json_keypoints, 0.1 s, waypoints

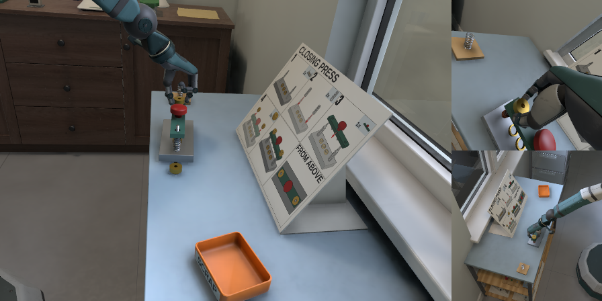R 696 -4 96, 0 0 -100, 100 -3 0, 18, tips 14 21 125, 16 65 126, 7 45 74. Camera 287 -837 502, 49 71 -51, 85 -51 10
{"arm": {"points": [696.2, -3.7, 216.0, 676.9, -3.3, 96.0, 715.3, -4.4, 96.0], "thumb": [14.5, 21.4, 124.7], "index": [15.7, 65.1, 125.6], "middle": [7.0, 44.5, 74.2]}}

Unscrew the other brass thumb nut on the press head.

{"arm": {"points": [695.7, -3.6, 216.5, 685.7, -3.0, 96.5, 706.6, -3.7, 96.6], "thumb": [12.6, 35.4, 122.7], "index": [18.5, 50.7, 122.1], "middle": [7.0, 43.7, 72.8]}}
